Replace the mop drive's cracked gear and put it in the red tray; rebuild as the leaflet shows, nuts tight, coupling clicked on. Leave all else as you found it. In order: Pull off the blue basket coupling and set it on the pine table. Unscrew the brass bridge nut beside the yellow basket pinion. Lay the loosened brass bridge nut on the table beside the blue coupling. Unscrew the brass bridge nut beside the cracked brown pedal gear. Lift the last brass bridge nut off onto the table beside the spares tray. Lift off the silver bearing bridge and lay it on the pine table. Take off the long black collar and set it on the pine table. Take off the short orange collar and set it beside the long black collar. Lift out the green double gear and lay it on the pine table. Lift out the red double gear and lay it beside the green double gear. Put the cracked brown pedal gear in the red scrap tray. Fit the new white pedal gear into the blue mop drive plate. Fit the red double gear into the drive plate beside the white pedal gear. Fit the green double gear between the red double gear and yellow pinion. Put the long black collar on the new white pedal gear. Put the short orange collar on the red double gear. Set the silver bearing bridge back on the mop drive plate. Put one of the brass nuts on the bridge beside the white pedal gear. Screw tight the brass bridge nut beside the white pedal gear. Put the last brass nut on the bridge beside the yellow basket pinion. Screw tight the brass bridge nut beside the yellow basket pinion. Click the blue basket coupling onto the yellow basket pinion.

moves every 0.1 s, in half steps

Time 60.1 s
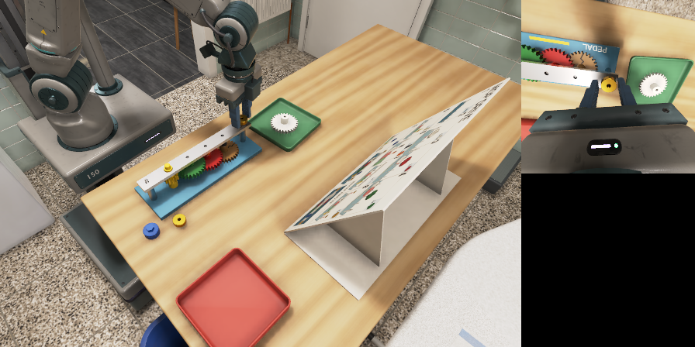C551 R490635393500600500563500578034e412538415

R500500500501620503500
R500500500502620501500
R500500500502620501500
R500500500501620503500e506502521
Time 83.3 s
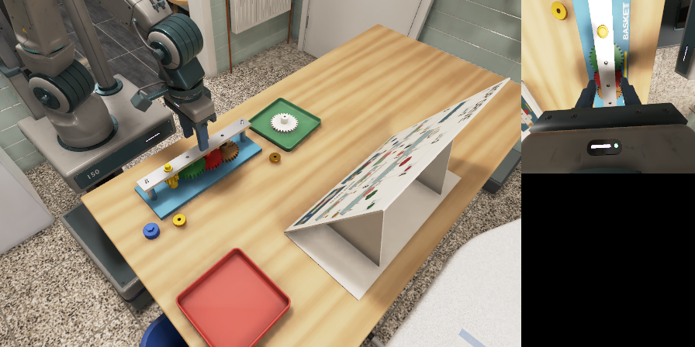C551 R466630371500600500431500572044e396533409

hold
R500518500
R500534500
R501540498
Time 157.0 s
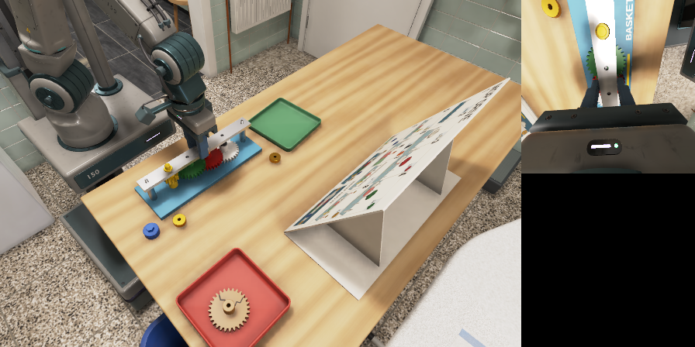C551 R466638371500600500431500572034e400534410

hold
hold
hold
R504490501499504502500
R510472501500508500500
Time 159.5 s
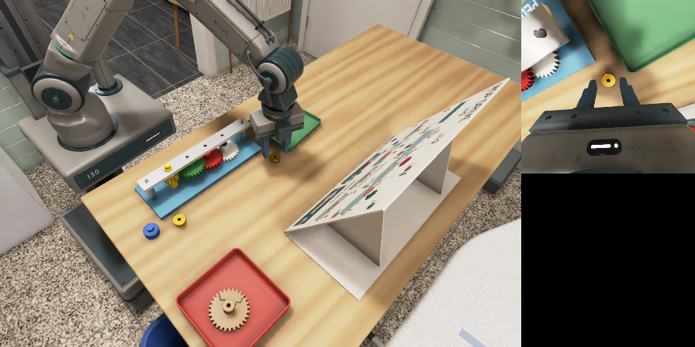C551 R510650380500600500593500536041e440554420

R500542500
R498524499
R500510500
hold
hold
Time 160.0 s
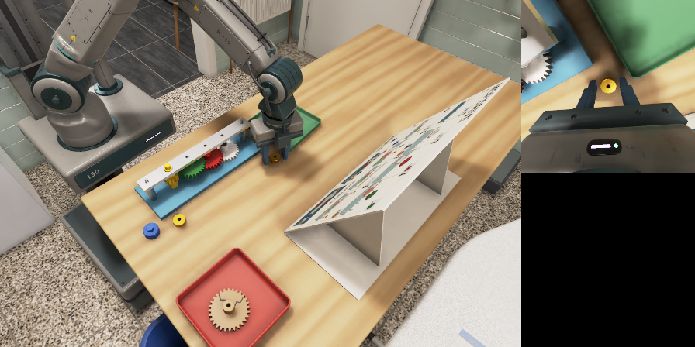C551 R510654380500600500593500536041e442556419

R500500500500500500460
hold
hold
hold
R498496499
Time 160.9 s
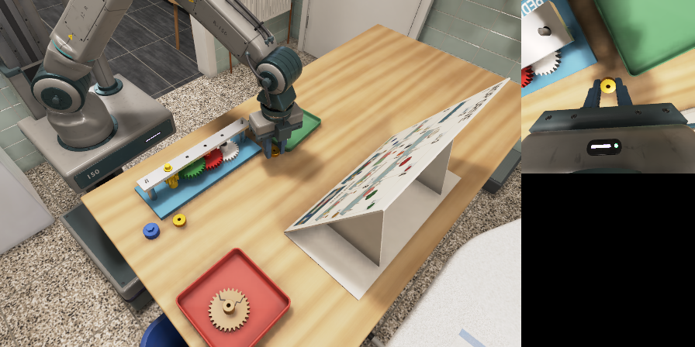C551 R509648380500600500588500548025e438553419

R482456511498396499500
R481464512500390500500e465474484
R481470512500390500500e467478486
R480474514500390500500
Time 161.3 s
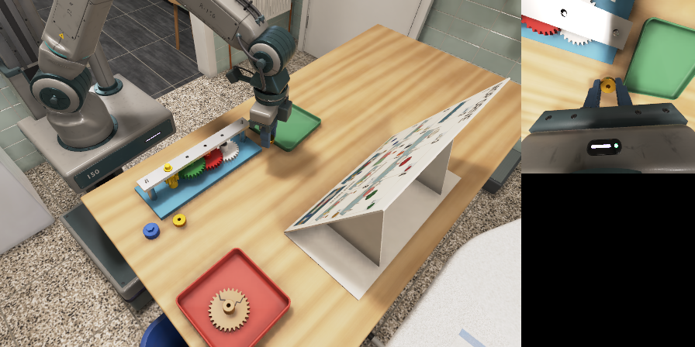C551 R506640383500600500531500595025e430547416

R479478512499390497500
R478478514499390497500
R480478514498390499500
R480480514498390499500
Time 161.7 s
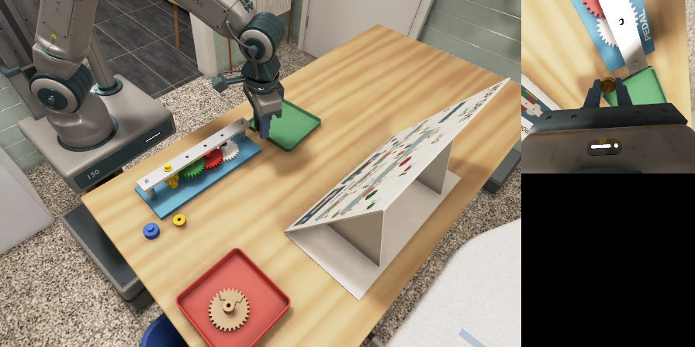C551 R501636385500600500455500589025e423543412

R481480512500390500500
R478478514500390500500
R478478514500390500500
R478478516498390499500
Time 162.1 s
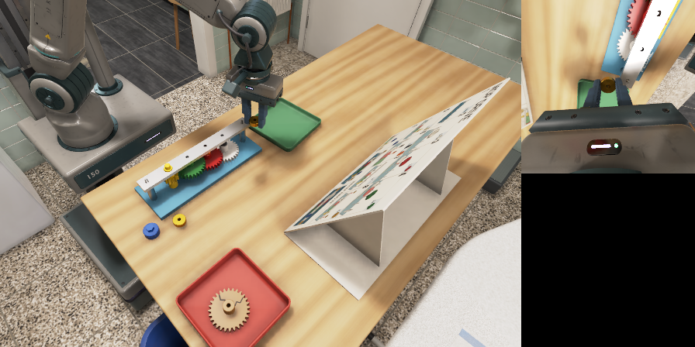C551 R497632388500600500405500532025e417540409

R476476515498390499500
R475474519500390500500e467484504
R473470518501396498500e464484507
R473472518500410500500
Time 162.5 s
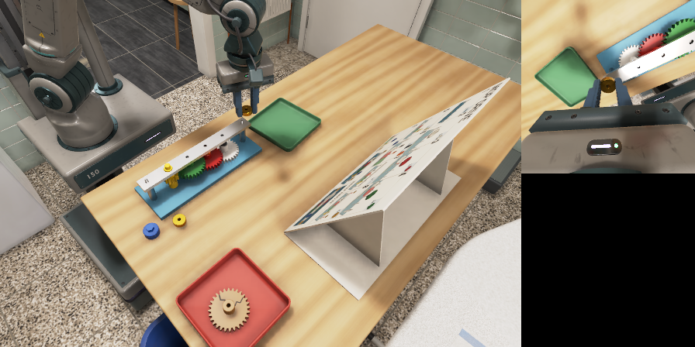C551 R492626392500600500409500457025e411537410

R482482511500444500500
R492492506500478500500
R499500502
hold
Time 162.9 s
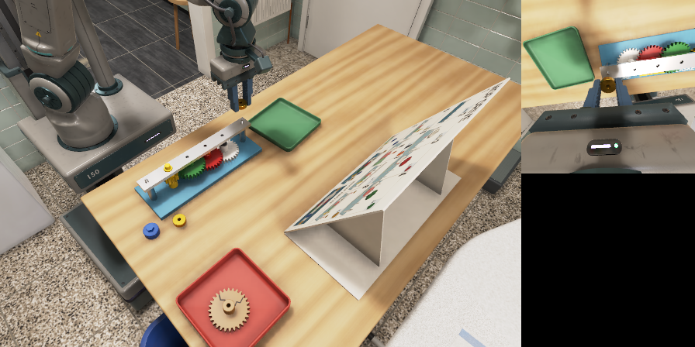C551 R490624393500600500423500436025e407536410

R500504500500500500500
R500524500
R500544500
R502548501
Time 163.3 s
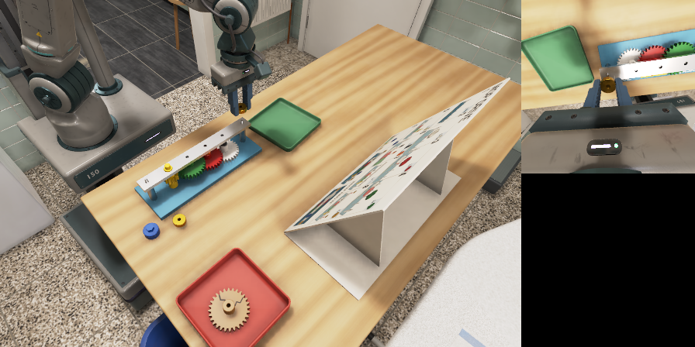C551 R490629393500600500423500436025e409537410

R502538501
R500528500
R500522500
hold
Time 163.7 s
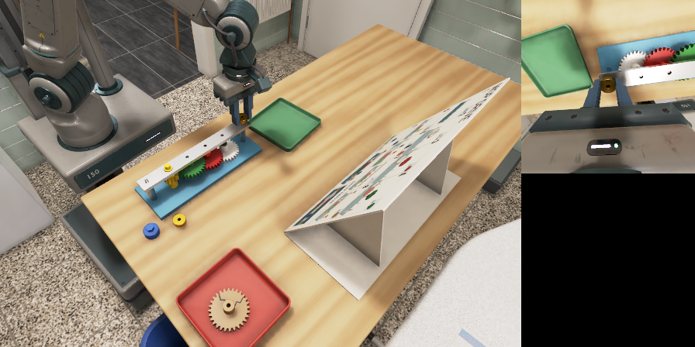C551 R490635394500600500423500436025e411538409

R500502500
hold
hold
R500502500500546500500
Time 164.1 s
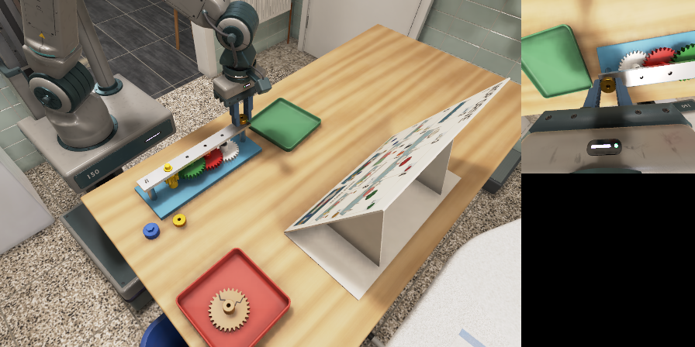C551 R490635394500600500422500438025e412538409

R500502500500592500500
R499502502502616501500
R497502501502618501500
R497502501502618501500
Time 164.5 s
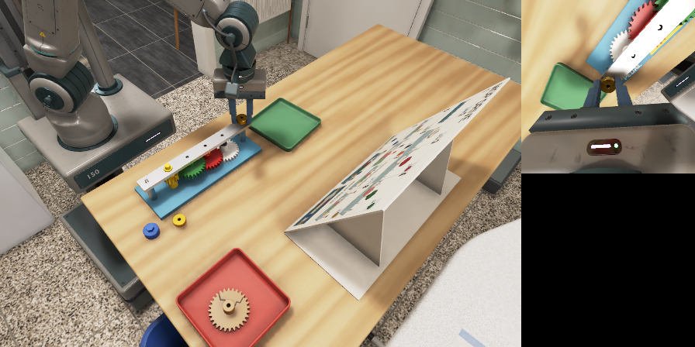C551 R490635394500600500401500512025e412538411

R497502501502618501500
R497502501502620501500e504502518
R497502501502620501500
R497502501502618501500
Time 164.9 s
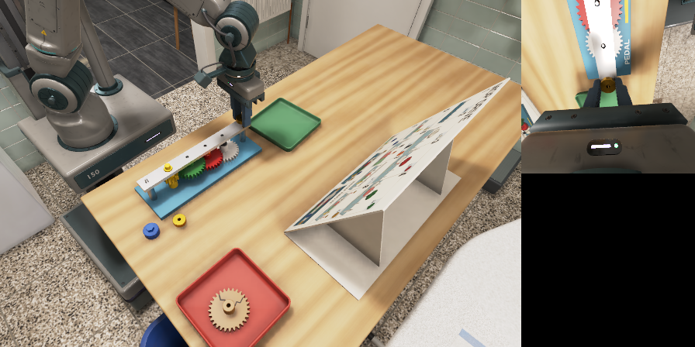C551 R490635394500600499434501575025e412538414

R497504501504618501500
R497504501504620501500
R497504501504620501500
R497504503504618501500e506502519
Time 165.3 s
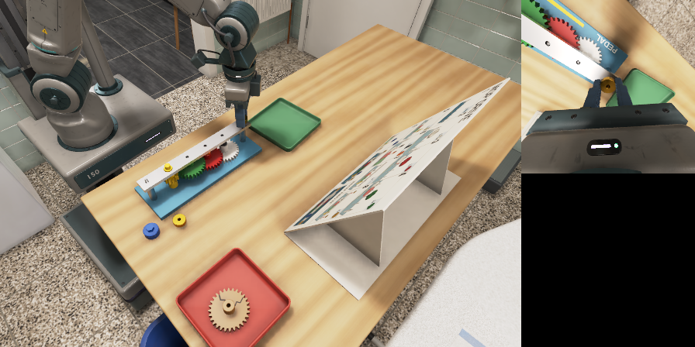C551 R490635393500600499521501598025e413538416

R497504501504618501500
R497504501504620501500
R497504501504620501500
R499504504504618501500
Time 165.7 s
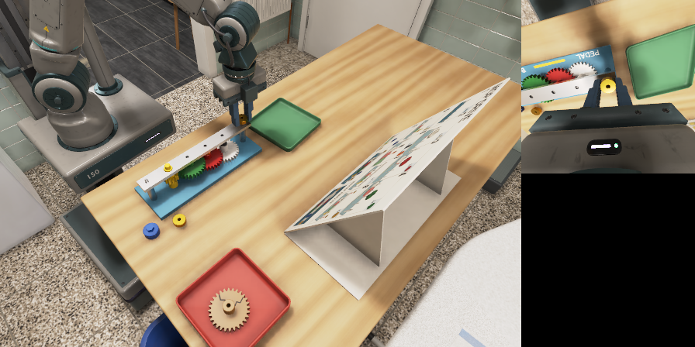C551 R490635393500600499581501559025e414538420

R499504504504618501500
R499504504504620501500e509506522
R499506504504620501500
R499506502504618501500
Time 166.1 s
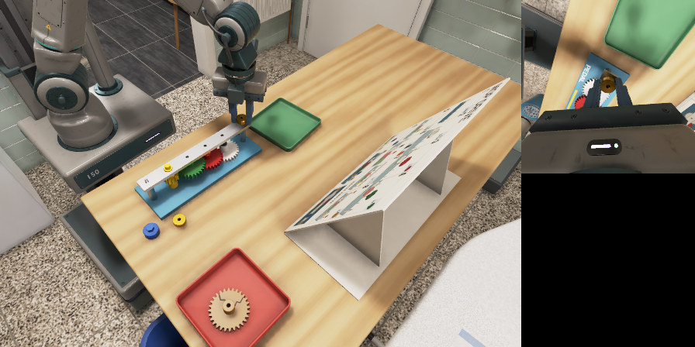C551 R490635393500600499595500470025e415539424

R499506502504618501500
R499506502504618501500e513508530
R499506502503620503500
R499506502503620503500
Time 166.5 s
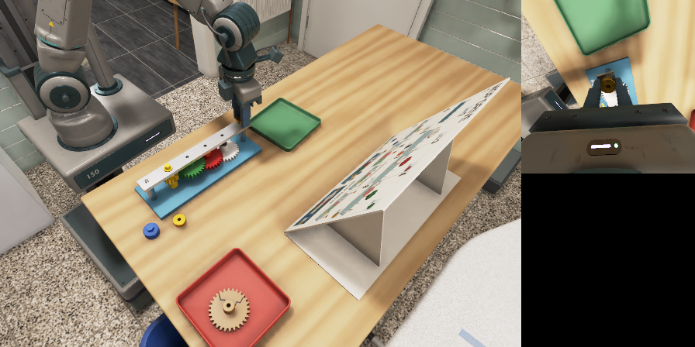C551 R490635394501600500542499409025e417540429

R499506502503612503500
R499506502501572503500
R499506502501530503500
hold
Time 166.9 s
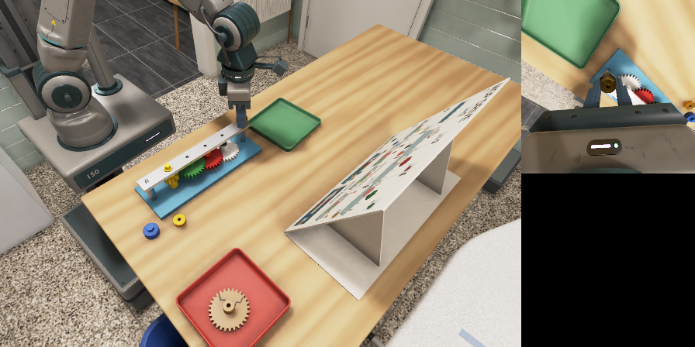C551 R490635394501600499502499400025e418542433

hold
R499508502501500503510
R499508502501500503509
hold
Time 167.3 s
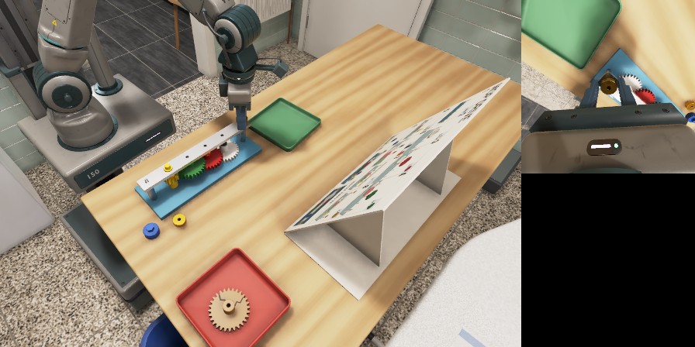C551 R490636394500600499501499400034e419542433

R500500500
R499498497500492500500
R501498498501454498500
R498496499501410498500
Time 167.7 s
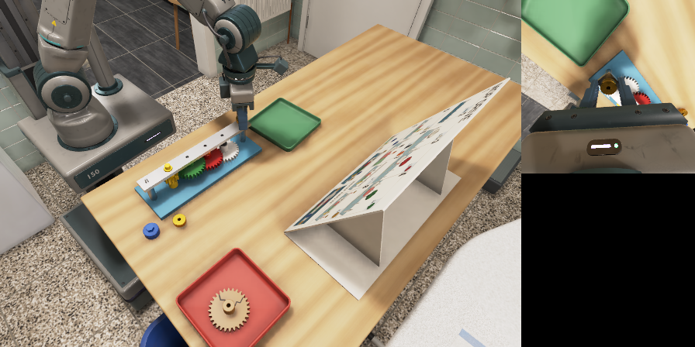C551 R490636394500600500522500402034e419542432

R498496499501386498500
R500498500499380497500
R500500500499380497500
R498498499499380497500
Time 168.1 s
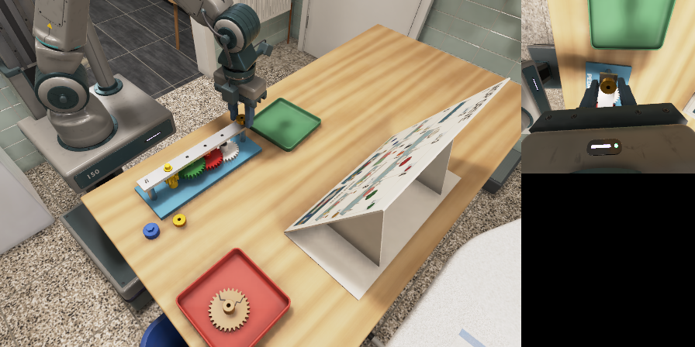C551 R490636394500600500587500451034e416540426

R498498499498380499500
R500498500498380499500
R500500500501382498500
R500500500501382498500
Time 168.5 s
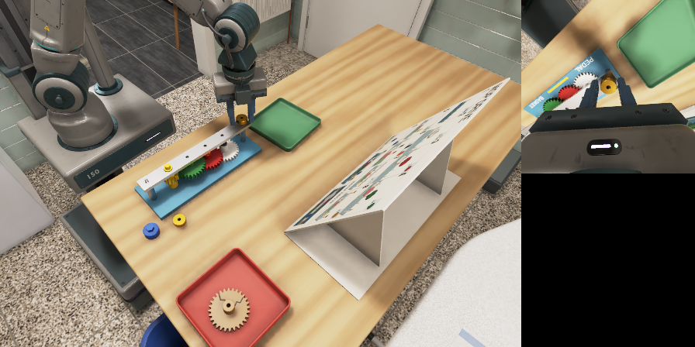C551 R490636394500600500595500532034e415539421

R500500500499380497500e496498488
R501498503498380499500
R499498502498380499500
R501500498498380499500
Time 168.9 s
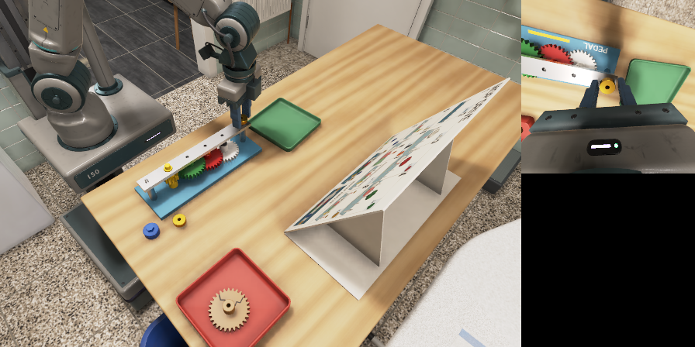C551 R490636394500600500538500592034e414538418

R499500497499380497500
R500500500499380497500
R499500502500380500500
R500500500498380499500
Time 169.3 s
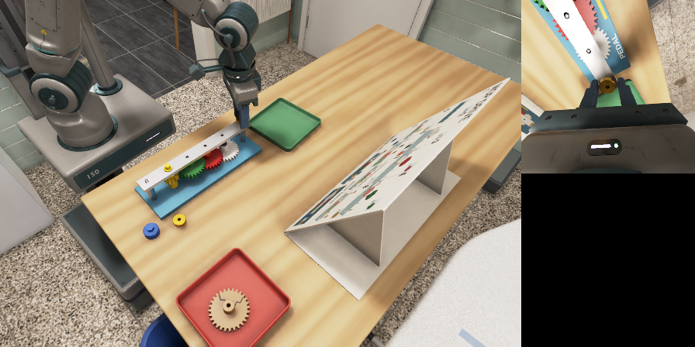C551 R490636394500600500466500594034e413538415

R500500500498380499500
R498498499498380499500
R500498500500380500500
R500500500500380500500
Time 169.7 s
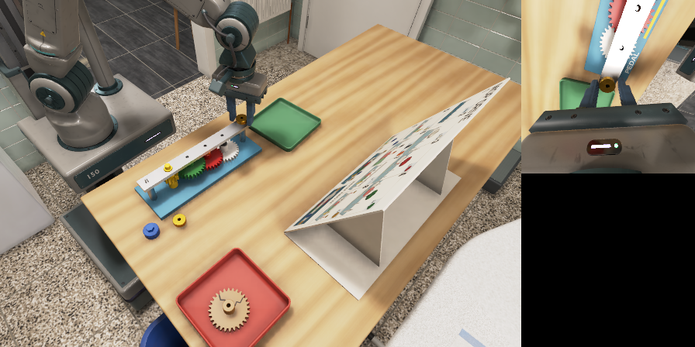C551 R490636394500600500407500536034e412538412

R500500500499382497500e498500493
R500500500499382497500
R500498500498380499500
R499500497500388500500
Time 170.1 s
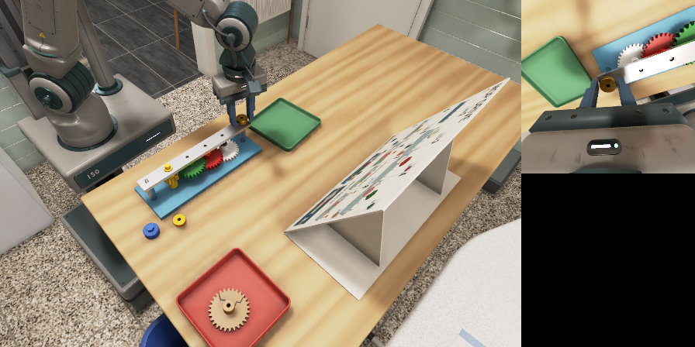C551 R490636394500600500416500446034e411538410

R500500500500426500500
hold
hold
hold
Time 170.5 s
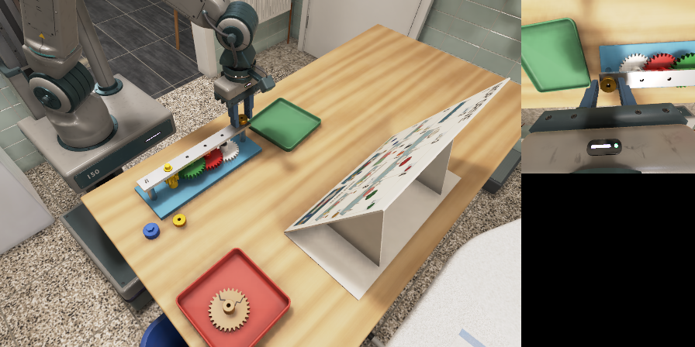C551 R490636394500600500430500428034e411538408

R500500500500500500466
hold
hold
hold
R500500500500508500500
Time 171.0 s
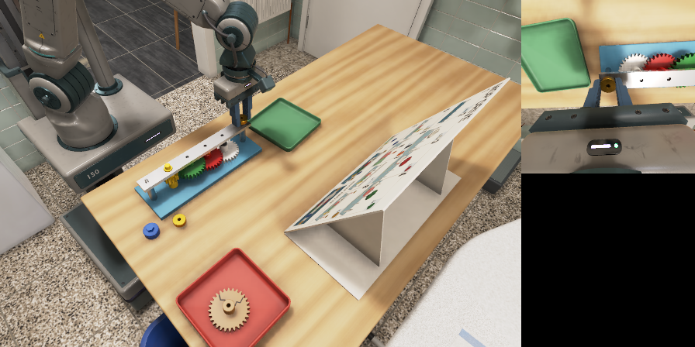C551 R490636394500600500430500428025e411538408

R500500500500548500500
R500500500502592501500
R500500500502616501500
R498500499502622501500
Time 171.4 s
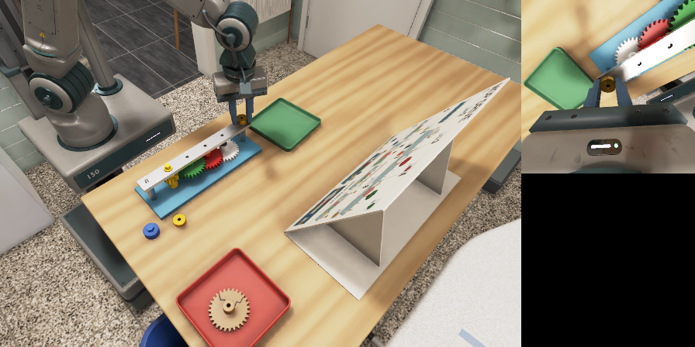C551 R490636394500600500401500484025e412538410

R498500499502622501500
R498500499502622501500e504502518
R498500499502622501500
R498500499502624501500
